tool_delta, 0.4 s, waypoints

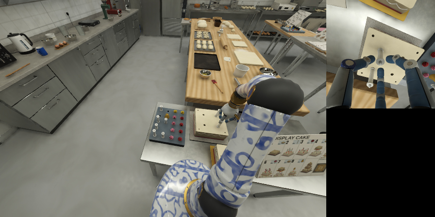R 398 619 428, 0 100 1, -95 0 31, 30, tips 0 -23 146, 19 12 146, -20 12 146. Base. Camera 801, 0 76 65, 100 0 0

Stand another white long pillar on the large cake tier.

R508560468500501500509t500496500i504503500m496502500 B500500500
